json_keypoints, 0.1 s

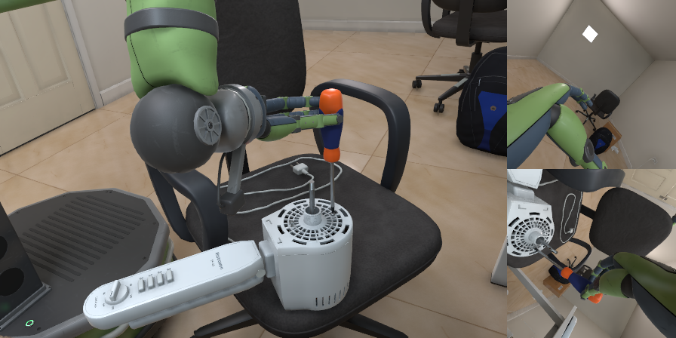R 38 -807 766, 77 -63 -15, 59 77 -24, 21, tips 25 49 145, 22 87 145, 5 82 147. L 532 -86 1014, 38 -88 -27, -92 -36 -12, 118, tips 15 27 141, 23 -110 144, 6 -110 144. Camera -432 -980 987, 72 47 -52, 50 -86 -10
{"right": {"points": [-53.9, -731.6, 783.5, 26.0, -822.5, 770.6, 49.8, -791.0, 760.7], "thumb": [25.4, 48.6, 145.5], "index": [22.3, 86.7, 145.4], "middle": [4.6, 82.0, 146.7]}, "left": {"points": [486.4, 19.8, 1046.8, 468.4, -111.4, 1006.3, 596.0, -61.3, 1022.5], "thumb": [15.1, 27.5, 140.9], "index": [23.2, -110.2, 143.8], "middle": [6.1, -110.3, 143.7]}}

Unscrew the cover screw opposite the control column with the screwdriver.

{"right": {"points": [-55.1, -731.9, 778.2, 30.3, -815.5, 761.7, 44.8, -795.5, 755.1], "thumb": [27.7, 88.6, 130.5], "index": [23.1, 63.5, 141.8], "middle": [6.0, 66.1, 142.1]}, "left": {"points": [486.7, 19.6, 1046.8, 468.6, -111.5, 1006.2, 596.2, -61.4, 1022.3]}}
